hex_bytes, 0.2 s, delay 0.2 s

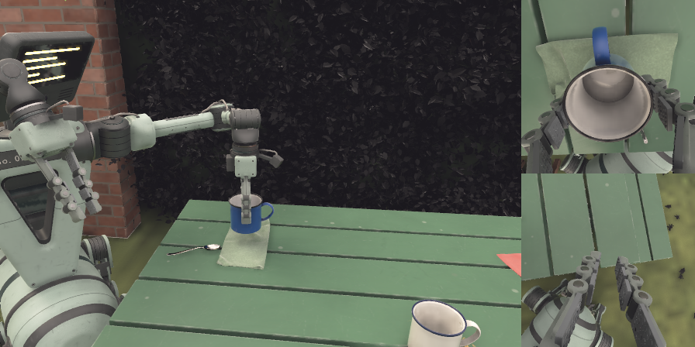R -309 299 603, 45 86 -23, -45 0 -90, 22. L -36 456 903, 0 100 1, 6 1 -100, 84. Camera 553, 0 36 93, 100 -1 0

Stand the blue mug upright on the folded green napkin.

800801800800800800CF47FD8078BE80080080164F
